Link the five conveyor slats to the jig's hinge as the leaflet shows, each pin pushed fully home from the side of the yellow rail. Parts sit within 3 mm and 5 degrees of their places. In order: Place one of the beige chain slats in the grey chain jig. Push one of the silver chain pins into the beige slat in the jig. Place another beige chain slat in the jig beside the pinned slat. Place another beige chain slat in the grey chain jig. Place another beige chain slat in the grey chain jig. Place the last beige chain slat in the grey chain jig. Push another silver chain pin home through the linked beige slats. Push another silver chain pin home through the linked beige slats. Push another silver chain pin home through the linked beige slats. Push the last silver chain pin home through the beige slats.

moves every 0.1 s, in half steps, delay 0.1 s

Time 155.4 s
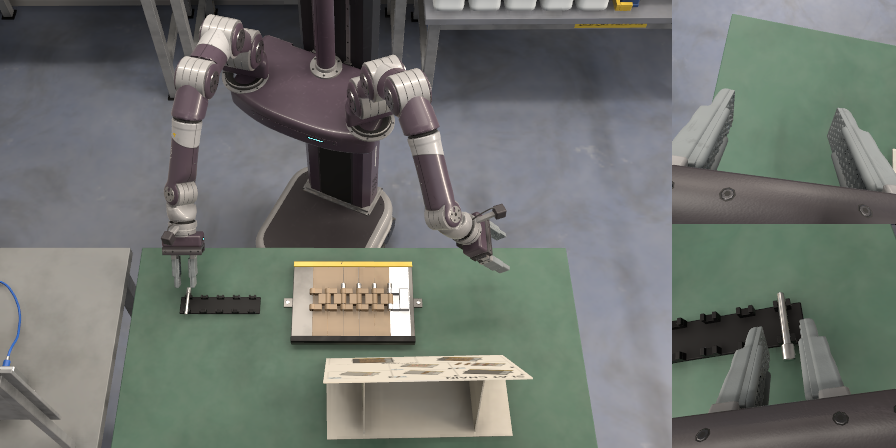C560 R401937463500569428400500501027e414846553 L591907470567574500499500400077e533825524

R499530502
R499526502e497518488 Le500502500
R499520504
hold
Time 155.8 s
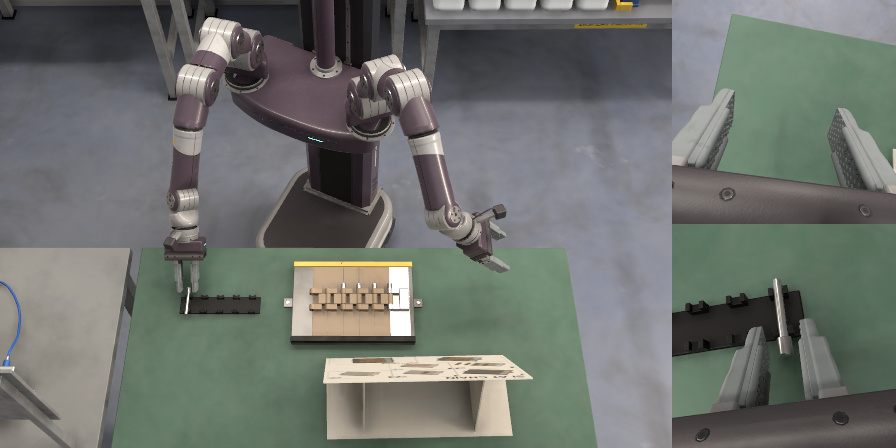C560 R401942463500570428400500500027e414850551 L591907470567574500499500400077e533826524

hold
R499498502
hold
R499498502500500500473
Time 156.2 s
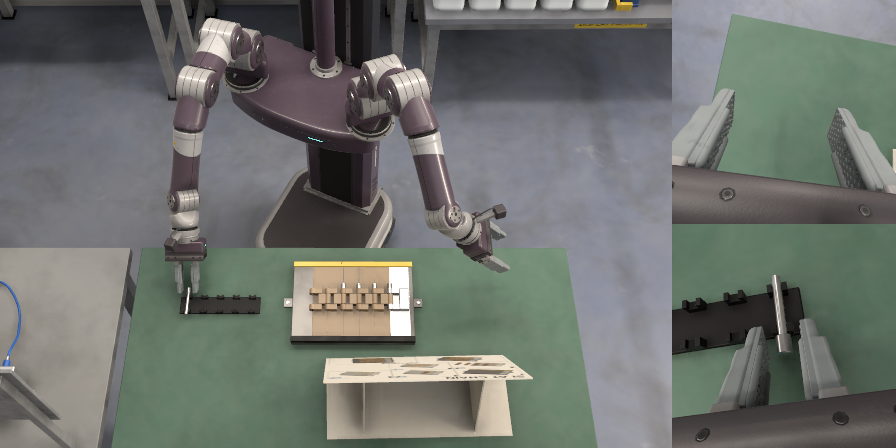C560 R401942463500570428400500500027e413851551 L591907470567574500499500400077e533825524

hold
hold
hold
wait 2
R499486504
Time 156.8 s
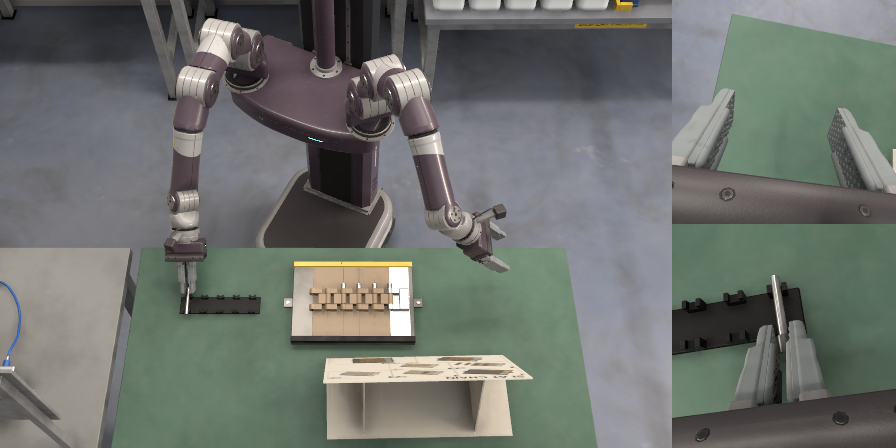C560 R401942463500570428400500500011e413851551 L591907470567574500499500400077e533825524

R502472504
R514454505
R533446509
R561456515
